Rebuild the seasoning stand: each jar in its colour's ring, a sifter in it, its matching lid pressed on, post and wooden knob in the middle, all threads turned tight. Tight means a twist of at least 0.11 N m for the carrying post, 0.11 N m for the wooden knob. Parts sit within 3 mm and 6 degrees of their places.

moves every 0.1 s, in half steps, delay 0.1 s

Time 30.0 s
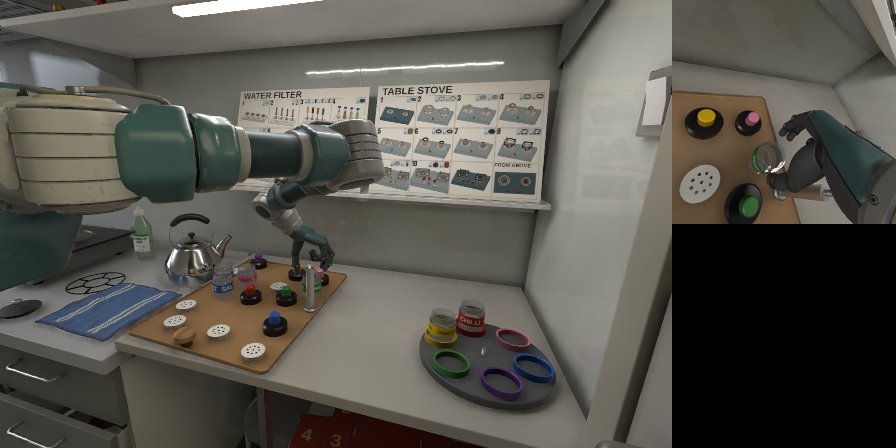C516 R487589457500600500590500544060t515509625i524584626m506584626r490540566l478539559e509509382

R496530501
R496532499i500495500m500495500
R498518500t500504500i500495500m500494500
R498508498i500495500m500494500
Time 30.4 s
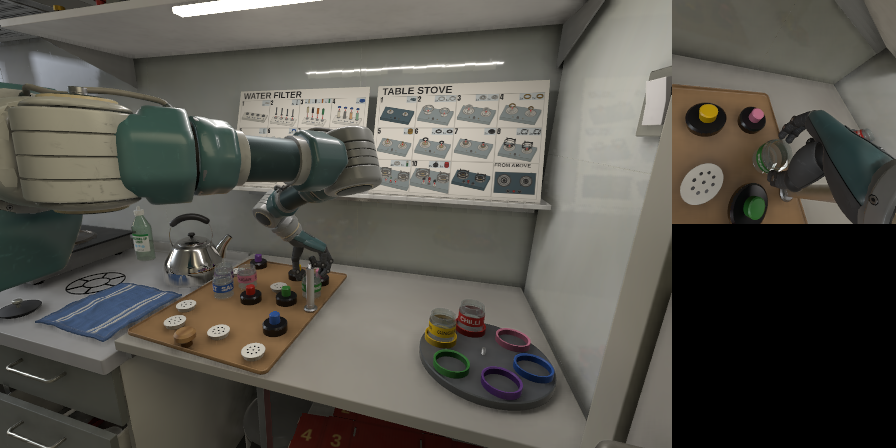C516 R487594458500600500590500544050t515513625i524578626m506578626r490540566l478539559e508512383

Rt500504500i500495500m500494500
Rt500504500i500494500m500499500
Rt500503499i500498499m500498499
Rt501510498i499496499m500495498r500500498l501500498
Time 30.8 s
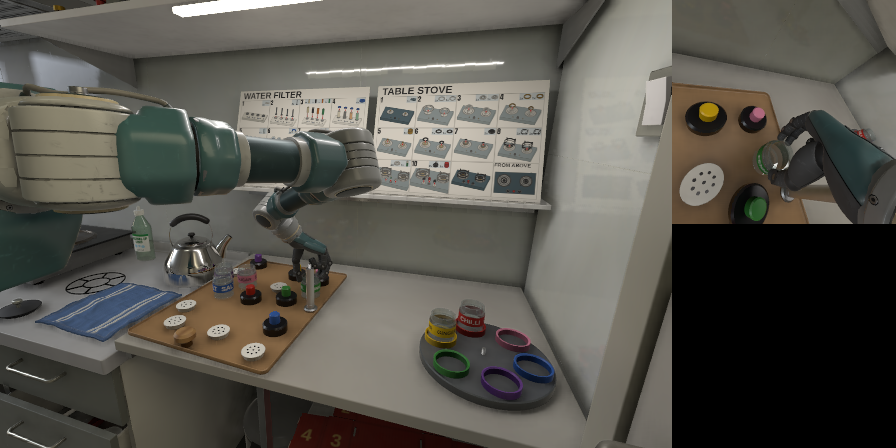C516 R487594458500600500590500544044t515515624i524574625m506575625r490540566l478539559e507512383

Rt501517497i499493498m500492497r500500497
R500490498t501518497i499492499m500492498r500500497l501500497
R502478498t501518497i499491499m499491498r500500497e505486495
R515452495500504500500r500500497l500500498e510472490
R532436489500510500500r500500497l500500498e520464477
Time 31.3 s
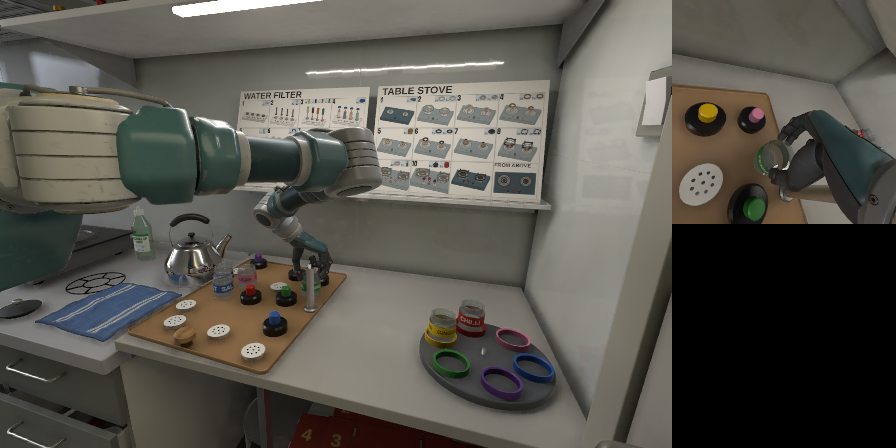C516 R488592457500600500590500544042t515516624i524573626m506574625r490540562l479539556e508510382

R560436475500520500500r500500497l500500498e531470461
R581454456500526500500e536478445
R587468437500532500500r500501497l500501498
R582478421500534500500
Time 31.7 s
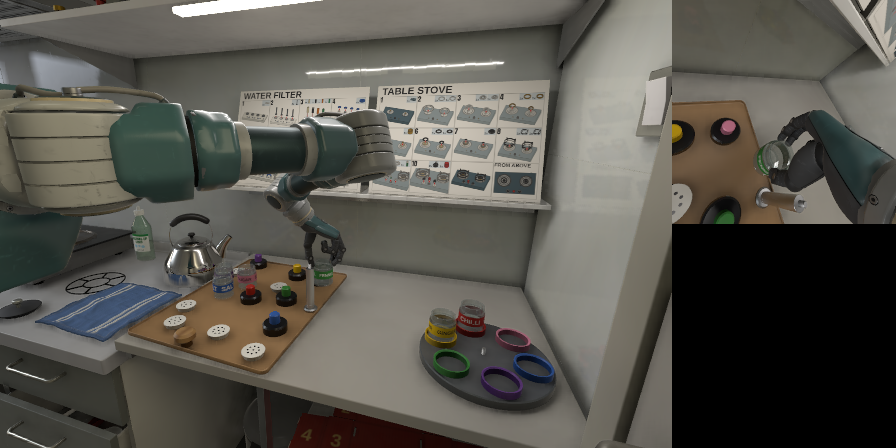C516 R498582453500600500594500533042t515516624i523573626m506574625r491540559l479540554e513505376

R576482413500534500500
R573482411500532500500r499501499l500501498
R571484409500532498500
R571484409500532498500
